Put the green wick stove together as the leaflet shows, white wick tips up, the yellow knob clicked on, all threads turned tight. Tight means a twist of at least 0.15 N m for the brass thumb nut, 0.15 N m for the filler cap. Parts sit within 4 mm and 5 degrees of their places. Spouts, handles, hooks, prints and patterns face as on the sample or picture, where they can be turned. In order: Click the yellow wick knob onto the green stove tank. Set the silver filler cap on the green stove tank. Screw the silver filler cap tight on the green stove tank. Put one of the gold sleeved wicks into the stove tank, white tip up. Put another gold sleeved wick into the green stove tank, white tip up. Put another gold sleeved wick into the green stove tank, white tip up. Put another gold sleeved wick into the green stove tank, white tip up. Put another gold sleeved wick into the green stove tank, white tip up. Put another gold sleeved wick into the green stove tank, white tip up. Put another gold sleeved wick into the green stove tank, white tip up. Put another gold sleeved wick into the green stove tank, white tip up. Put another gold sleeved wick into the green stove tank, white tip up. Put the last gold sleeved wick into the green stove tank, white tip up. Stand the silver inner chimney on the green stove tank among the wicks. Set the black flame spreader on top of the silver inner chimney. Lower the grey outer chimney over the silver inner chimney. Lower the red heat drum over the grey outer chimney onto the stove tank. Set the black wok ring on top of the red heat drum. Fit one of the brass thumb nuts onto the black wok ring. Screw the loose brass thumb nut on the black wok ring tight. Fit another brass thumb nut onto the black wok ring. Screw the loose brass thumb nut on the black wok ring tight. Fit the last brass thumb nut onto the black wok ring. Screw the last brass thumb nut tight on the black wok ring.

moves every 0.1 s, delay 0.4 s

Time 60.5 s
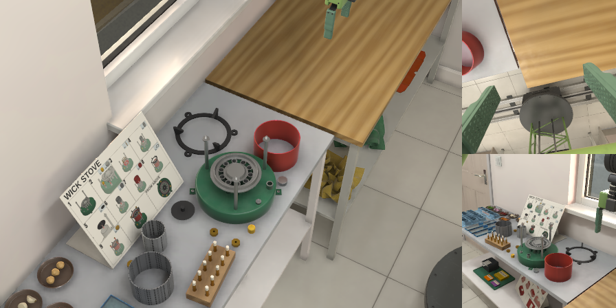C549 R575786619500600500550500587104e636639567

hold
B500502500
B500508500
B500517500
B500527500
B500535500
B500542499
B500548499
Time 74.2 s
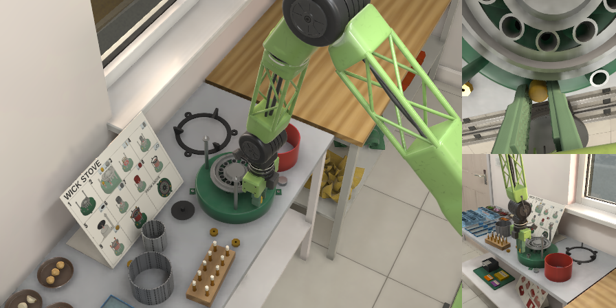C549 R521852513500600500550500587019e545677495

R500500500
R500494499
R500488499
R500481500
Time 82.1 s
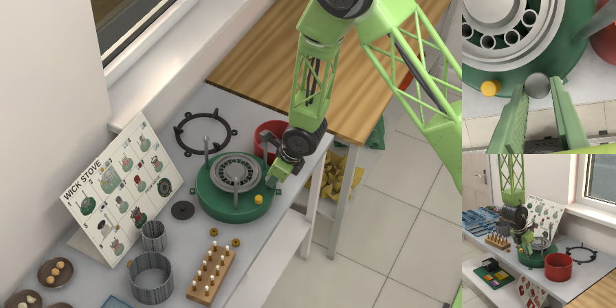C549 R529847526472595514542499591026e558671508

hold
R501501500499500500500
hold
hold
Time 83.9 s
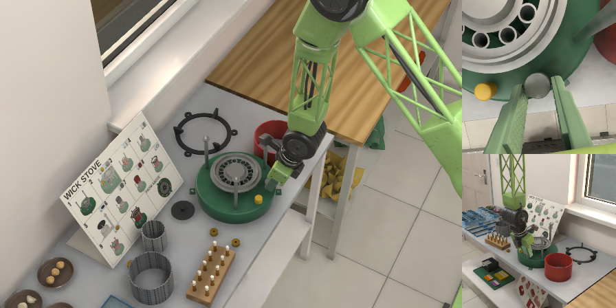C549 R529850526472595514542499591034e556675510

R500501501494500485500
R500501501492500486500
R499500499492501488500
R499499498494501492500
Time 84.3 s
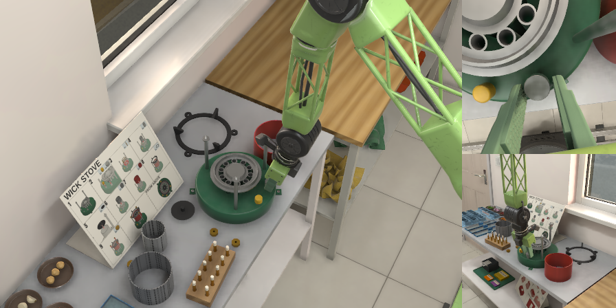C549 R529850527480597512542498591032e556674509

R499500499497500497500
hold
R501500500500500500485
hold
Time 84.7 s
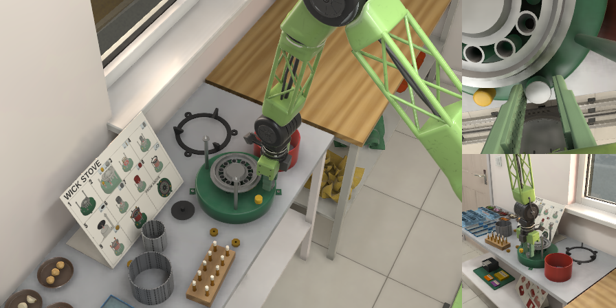C549 R529850527498600502542499591032e554675507

R500500500
hold
hold
hold
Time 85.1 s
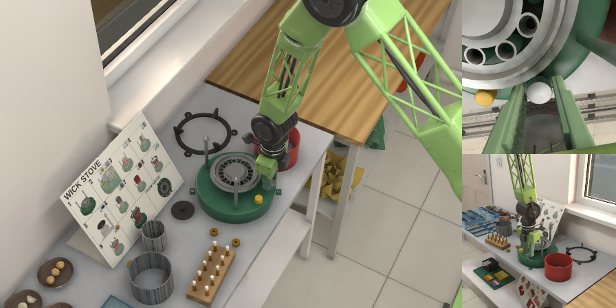C549 R529850527500600500542500591027e553676507

R500501500500516500500
R500501500500531500510
R500501500500527500505
R500500500500513500500
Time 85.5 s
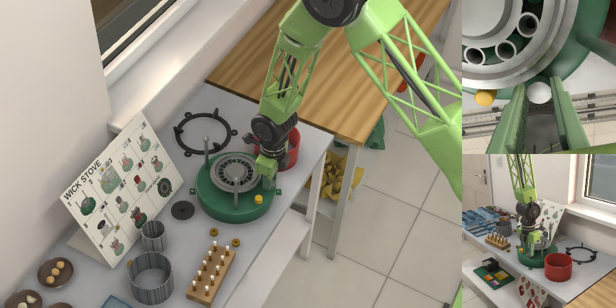C549 R529850527500600500542500591026e553676507

R500500500
hold
R500500500502495502500
R499500501504488504500
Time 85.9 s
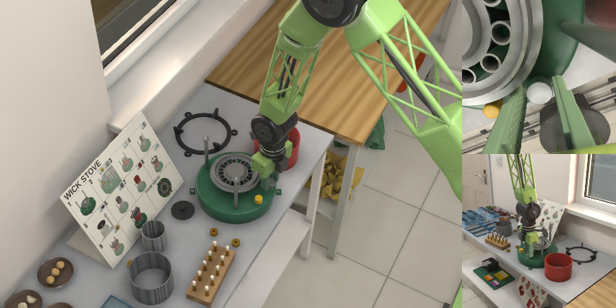C549 R529850527500600500569500572031e553676507

R499500501505484505500
R499500501506483506500
R500499500505478504500
R500499500504471500500
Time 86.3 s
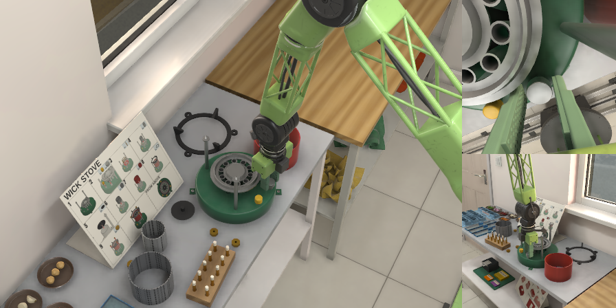C549 R529850527498600502566500575031e553676507

R500500500503466498500
R500500500503465497500
R500500500502475498500
hold
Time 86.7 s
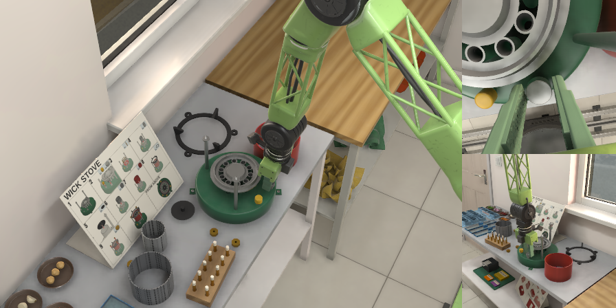C549 R528850527490599507541497591031e554675507

R500500500500498500500
R500500500500500500486
hold
hold
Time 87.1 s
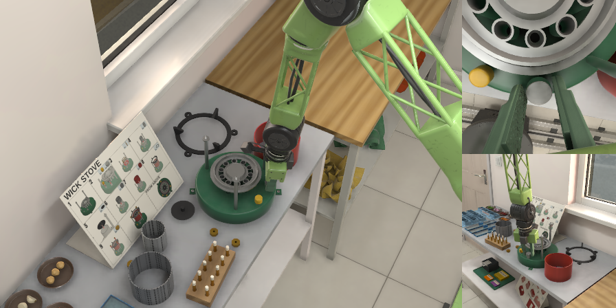C549 R528850527490599507500493600031e554675507

hold
R500500500500501500500
R500500500499516501500
R500500500497537503500
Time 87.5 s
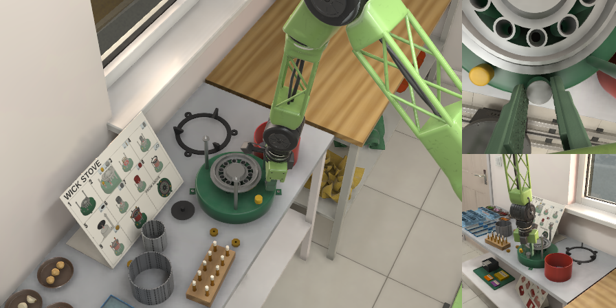C549 R528850527490599507500493600027e554675507

R500500500495551504500
R500500500495553504510
R500500500498523502505
R500500500502481499500
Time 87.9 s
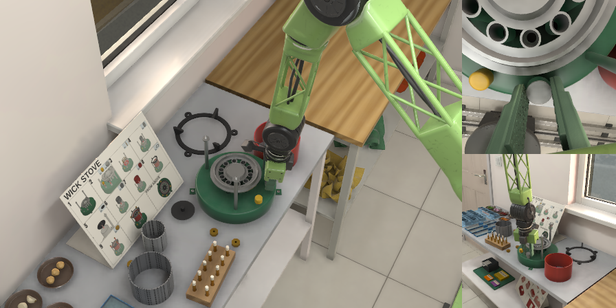C549 R528850527491599507516494599026e554675507

R499500499504455497500
R499500499505448496500
R500500500505447496500
R501500500505448496485
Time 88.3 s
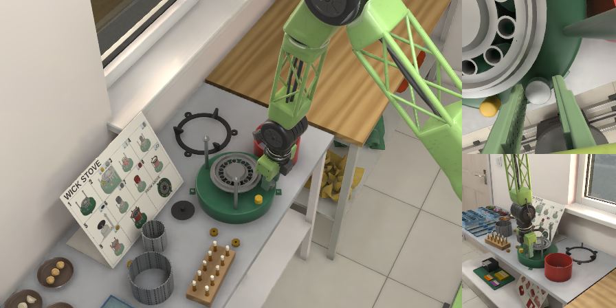C549 R528850527490599507559500581032e554675507

R500500500502478498500
R500500500498519501500
R500500500496545504500
R500500500495552504500
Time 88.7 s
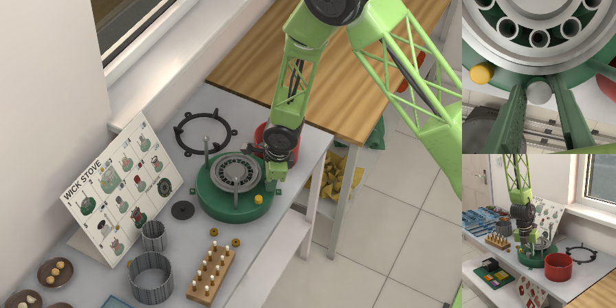C549 R528850527490599507486491599029e554675507

R500500500495553504500
R499501500495553504510
R499501500498527503505
R500501500502485499500
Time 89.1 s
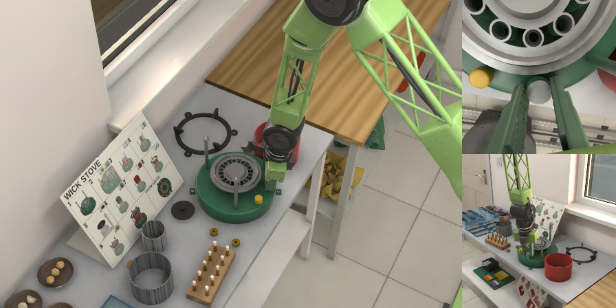C549 R528850527490599507514494599026e554675507

R500500499504457497500
R500500499505448496500
R500500499505446496500
R500500500505447496486
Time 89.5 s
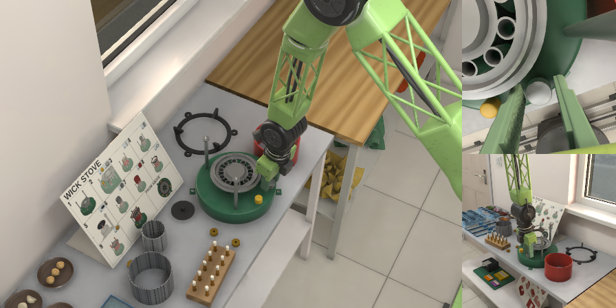C549 R528850527490599507560500580031e554675507

R500500500503474498500
R500500500499515501500
R500500500496543503500
R500500500495553504500
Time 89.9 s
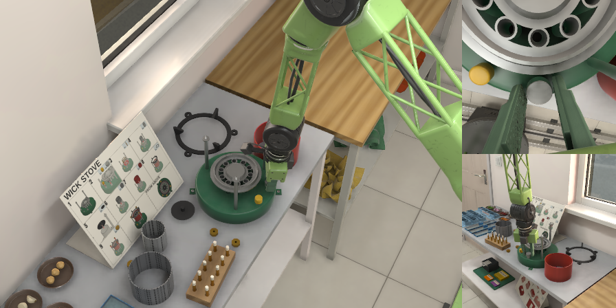C549 R528850527491599507488492599029e554675507

R500500500495554504500
R500500500495554504500
R500500500498531503510
R500500500501490500505
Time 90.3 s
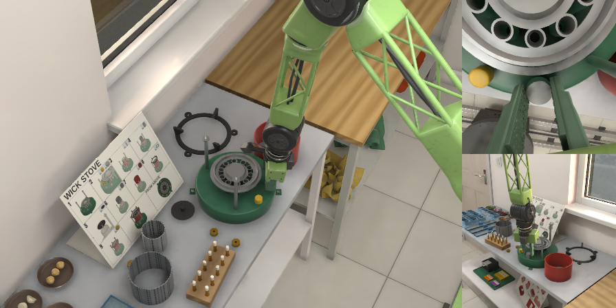C549 R528850527491599507512494599026e554675507

R500500499504460497500
R500500499505449496500
R500501499505448496500
R500501500505449496500
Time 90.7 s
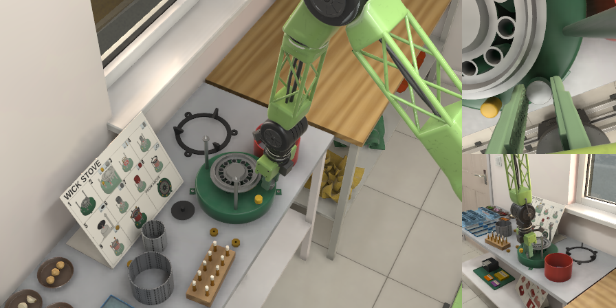C549 R528850527490599507556499583033e554675507

R500500500504464497486
R500500500500502500500
R500500500497535503500
R500500500496550504500
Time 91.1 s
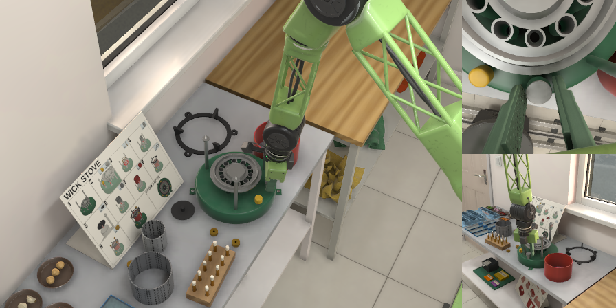C549 R528850527490599507493492599031e554675507

R500500500495553504500
R500500500495552504500
R500500500496544503510
R500500500499511501505
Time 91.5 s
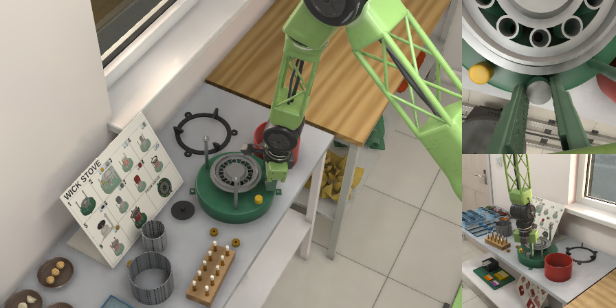C549 R528851527490599507505493600026e554675507

R500500500503474498500
R499500499505454497500
R499500499505448496500
R500500499505448496500
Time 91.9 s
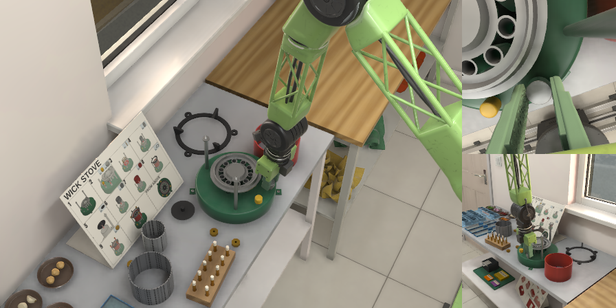C549 R528851527491599507565501576030e554675507

R500500500505451496486
R500500500502476498500
R500500500499514501500
R500500501497540503500
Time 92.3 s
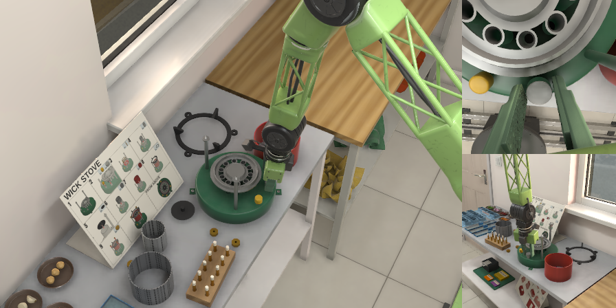C549 R528850527490599507504493600031e554675507

R500500500496550504500
R500500500495552504500
R500500500495552504500
R500501500496546503500
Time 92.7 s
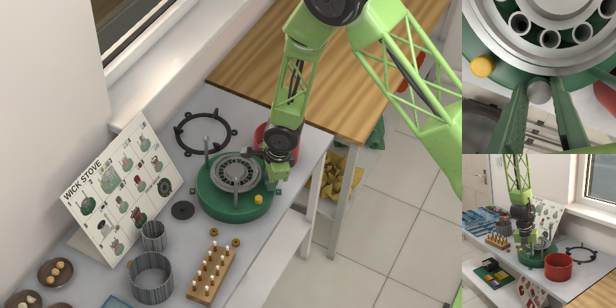C549 R528851527490599507490492599027e554675507

R500500500497528502500
hold
hold
R500500500500500500500
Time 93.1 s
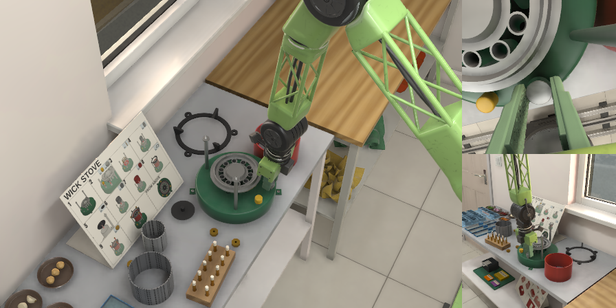C549 R528851527490599508560500580026e554675507

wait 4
R500500500502479498510
R500500500504458497505
R500500500505449496500
R500500500505449496500
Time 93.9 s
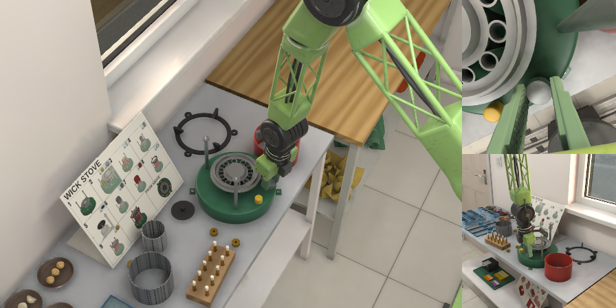C549 R528851527490599508571502570026e554675507

R500500500505451496500
R500500500505453496485
R500500500502477498500
R500500501499514501500
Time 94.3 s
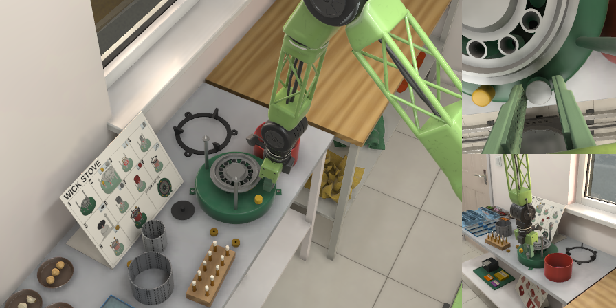C549 R528851527490599507530496595031e554675507

R500500500497539503500
R500500500496549504500
R500500500495551504500
R500500500495550504500
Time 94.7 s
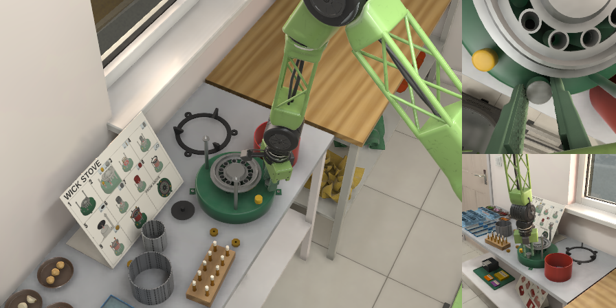C549 R528851527490599507471490595027e554675507

R500500500496544503510
R500500500499513501505
R499500500502477498500
R499499500504457496500
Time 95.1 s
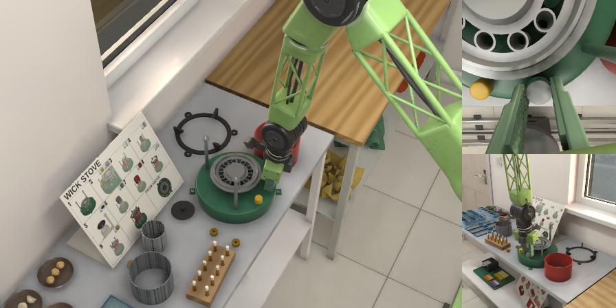C549 R528851527490599508535496594026e554675507

R499500500504451496500
R500500500505451496500
R500500500505452497500
R500500500504465498486
